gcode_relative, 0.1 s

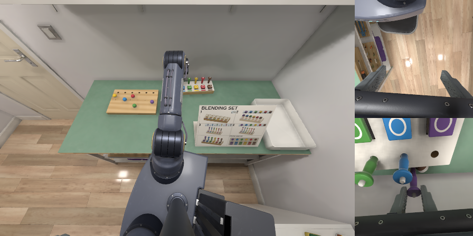R 176 -871 892, 15 -45 -88, 95 32 0, 26. L 278 208 1109, 0 0 -100, 0 100 0, 110. Base. Head -75 60. Camera -12 -67 1588, 13 -48 -87, -97 -26 0

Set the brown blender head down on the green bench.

T1 G91 G1 X6.2 Y2.1 Z-0.1 A0.0 B0.0 C0.0 S16.2
